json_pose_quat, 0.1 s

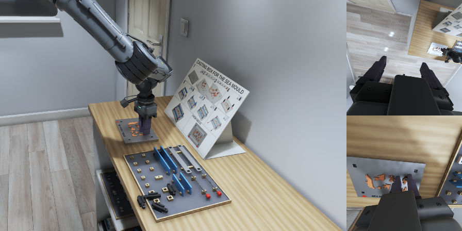R 388 -87 33, 0 0 -100, 22 -97 0, 20. L 440 374 555, 0 0 -100, 0 -100 0, 94. Base. Camera -6 -1152 665, 39 81 -44, 91 -40 8
{"right": {"position": [0.388, -0.087, 0.033], "rotation": [0.002, 0.994, 0.112, -0.001], "gripper": 0.020}, "left": {"position": [0.440, 0.374, 0.555], "rotation": [0.000, 1.000, 0.000, 0.000], "gripper": 0.094}, "base": [0.000, 0.000, 0.000]}

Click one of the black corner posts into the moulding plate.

{"right": {"position": [0.387, -0.097, 0.052], "rotation": [0.001, 0.991, 0.134, 0.005]}, "left": {"position": [0.440, 0.374, 0.554]}}
